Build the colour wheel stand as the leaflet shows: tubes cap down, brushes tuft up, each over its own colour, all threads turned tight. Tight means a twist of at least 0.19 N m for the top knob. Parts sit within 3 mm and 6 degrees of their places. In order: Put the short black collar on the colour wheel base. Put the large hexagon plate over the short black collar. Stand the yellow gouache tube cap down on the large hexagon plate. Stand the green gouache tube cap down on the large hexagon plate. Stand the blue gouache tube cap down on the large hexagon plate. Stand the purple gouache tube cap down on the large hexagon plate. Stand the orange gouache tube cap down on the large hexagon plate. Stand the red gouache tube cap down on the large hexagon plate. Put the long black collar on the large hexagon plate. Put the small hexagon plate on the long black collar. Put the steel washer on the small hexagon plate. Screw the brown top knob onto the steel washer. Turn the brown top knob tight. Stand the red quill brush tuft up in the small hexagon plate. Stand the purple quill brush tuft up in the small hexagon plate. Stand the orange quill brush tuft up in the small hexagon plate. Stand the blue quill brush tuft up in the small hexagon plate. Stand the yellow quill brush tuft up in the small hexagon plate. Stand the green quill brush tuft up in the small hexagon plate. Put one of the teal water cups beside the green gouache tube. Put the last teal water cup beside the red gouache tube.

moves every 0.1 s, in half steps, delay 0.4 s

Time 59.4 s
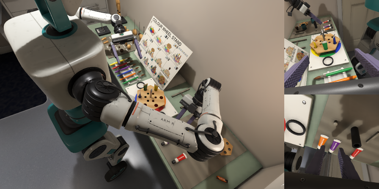C555 R541682324456581461568502427037e540609284 L480659422534547419408500461128e383612473

hold
hold
hold
R498514501501498502500
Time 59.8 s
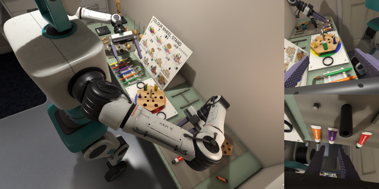C555 R534684313433567469542500409037e537611278 L480659422534547419408500461128e383612473

R497530502501496502500
R496542501500494500500
R496548501499494498500
R497538502
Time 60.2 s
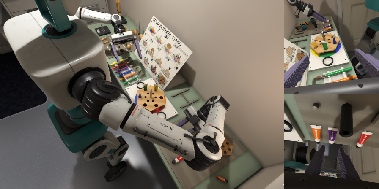C555 R534684313433567468542500409037e537611278 L480659422534547419408500461128e383612473

R498522501500498500475
hold
R502502499502500499500
hold
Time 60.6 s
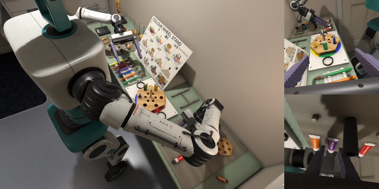C555 R533693313434567466546499411037e537615282 L480659422534547419408500461128e383612473

R500500500
hold
R500498500
R500490500
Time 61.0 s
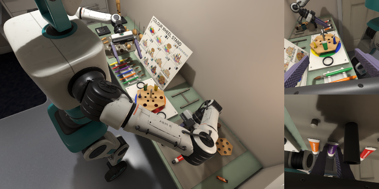C555 R533695313434567466546500411022e537616283 L480659422534547419408500461128e383612473

R501480502
R500468503500494497500
R498460507504484495500
R494460512510466490500
R494466519515450484500
R493478528522436479500
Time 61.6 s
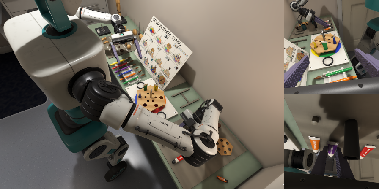C555 R533693313434567466546500411022e537615282 L480659422534547419408500461128e383612473

R492486536527424480500
R488490541533420483500
R488488544535420487500
R486488548537420493500
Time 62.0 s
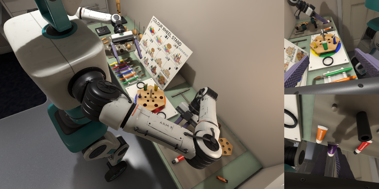C555 R532685316450575457567501425022e538610279 L480659422534547419408500461128e383612473

R482488550537420500500
R481486551539420506500e492476469
R476484552538420511500
R472484550535420517500
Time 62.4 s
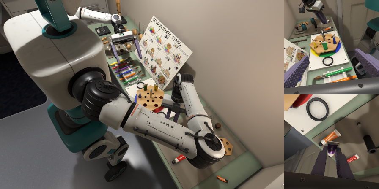C555 R530682325489590459597501477022e538608279 L480659422534547419408500461128e383612473

R470484550533418521500
R467484549530418527500
R464482546525418531500
R465482543519418533500
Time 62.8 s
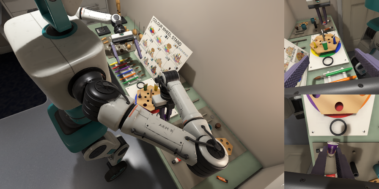C555 R526679336505599486592501538022e537604272 L480659422534547419408500461128e383612473

R464482539515418536500
R463484535509418538500
R465484533503418538500e531526599
R465488531495418536500e529528623
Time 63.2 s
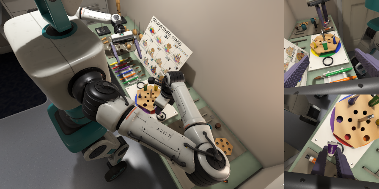C555 R518675347487599506552502585022e535602268 L480659422534547419408500461128e383612473

R467492527491418534500e519528640
R471496524485418534500e506522652
R477500522483420530500e496494660
R481506519482432523500e487472644
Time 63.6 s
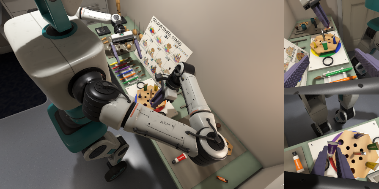C555 R510671355457590495491501600022e540606283 L480659421534547419408500461128e383612473

R489512516484448515500e478472618
R494514509489466508500e478484578
R496512505496482505500e487494540
R498508501e497496512
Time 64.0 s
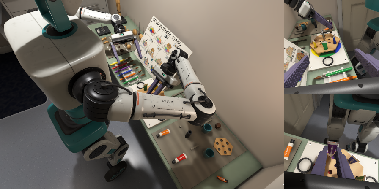C555 R504670360450574456434501576022e542610316 L480659422534547419408500461128e383612473

hold
R501500502500500500500
hold
R500500500
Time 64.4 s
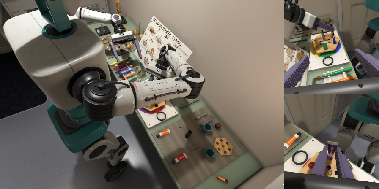C555 R502673363459565436416500554022e538606335 L480659422534547419408500461128e383612473

hold
R500504500
R501508502499500498500e498494507
R501518502e497490510
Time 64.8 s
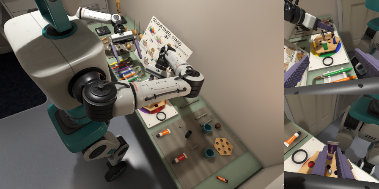C555 R502673363459565436416500554022e538606335 L480659422534547419408500461128e383612473

R501524502e496500511
R502528499502498499500e496508505
R500528500
R500524500
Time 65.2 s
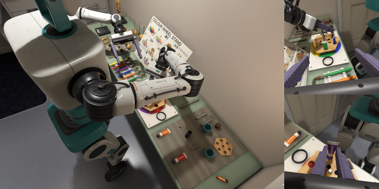C555 R502674363460565436416501554022e538605336 L480659422534547419408500461128e383612473

R500520500
R500516500
R500510500
R500504500
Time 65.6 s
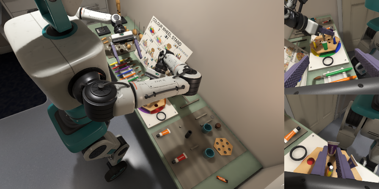C555 R503680363460566436415501553022e537606338 L480659422534547419408500461128e383612473

hold
hold
R500500500500502500515
hold
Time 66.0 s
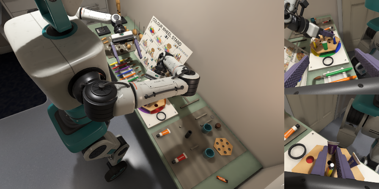C555 R503683363461566436415501553022e536608338 L480659422534547419408500461128e383612473

hold
hold
hold
hold
R502496503
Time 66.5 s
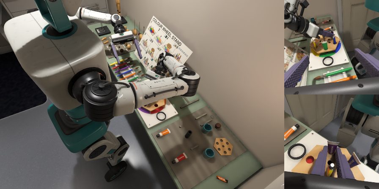C555 R503683363460566436416501554023e536608338 L480659422534547419408500461128e383612473

R503486508
R507470512500502500500
R512454516503508498500e509468496
R516440511507522492500e524438472
R515434504512540486500e537430433
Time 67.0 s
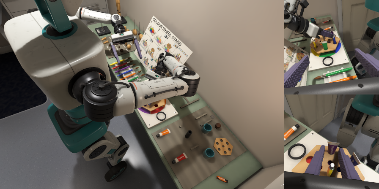C555 R503683363460566436416501554037e536608338 L480659422534547419408500461128e383612473

R515444494517558480500e541438387
R516462485521574475500e534456351
R520482480519584469500
R525500477514588465500
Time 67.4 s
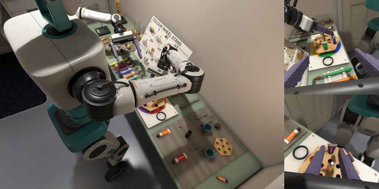C555 R505674366457569441420501560037e539600336 L480659422534547419408500461128e383612473

R527512475507588462500
R529520471500588460500
R531524467493588460500
R533526463487588462500
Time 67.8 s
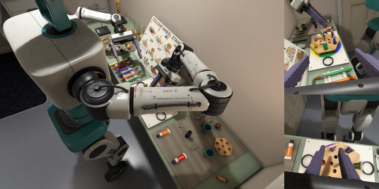C555 R509665363451585478462502593037e546589306 L480659421534547419408500461128e383612473

R533526461481588464500
R529524456475588469500e504494512
R529522451470588473500e511490539
R528520450465588476500
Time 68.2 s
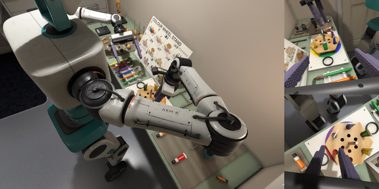C555 R515669357475597505529502596037e541587281 L480659421534547419408500461128e383612473

R523520451461588484500
R516520448458590491500
R514520448458588497500
R510518450458588504500
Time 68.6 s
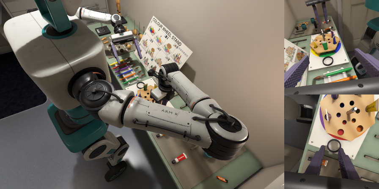C555 R522674347501600495582502557037e542586282 L480659422534547419408500461128e383612473

R507516455460588510500e503518510
R505516459463586517500e501518504
R503514463468582521500e497526490
R503512470474576522500e496530485
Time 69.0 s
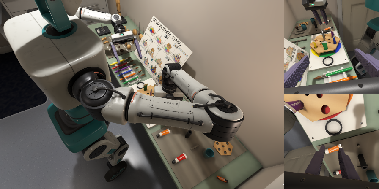C555 R526679336495593465600502491037e544588292 L480659422534547419408500461128e383612473

R503510478480560520500
R502508486488540514500
R502504493494522509500
R500502497500510503500
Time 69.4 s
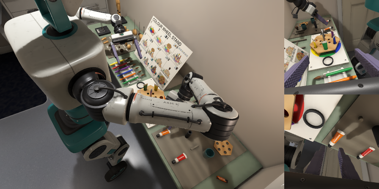C555 R527682327456578455572501431037e544593292 L480659422534547419408500461128e383612473

hold
hold
hold
R501514502500498500500
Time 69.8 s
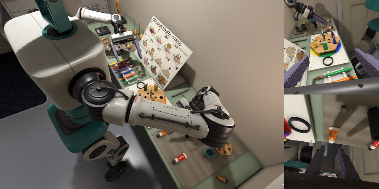C555 R528684323433567466545500411037e544598290 L480659422534547419408500461128e383612473

R500528503500496500500
R497542502
R498548501500498500500
R500538503
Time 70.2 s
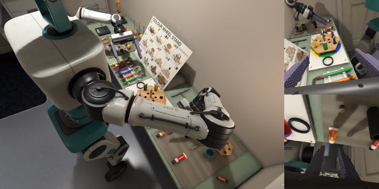C555 R528684323433567468544500410037e543597289 L480659422534547419408500461128e383612473

R501522502499500498475
hold
hold
hold
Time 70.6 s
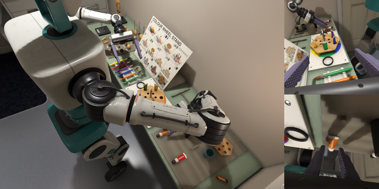C555 R527692324434567466546500411037e544602294 L480659422534547419408500461128e383612473

R500500500
hold
R500498500
R500490500
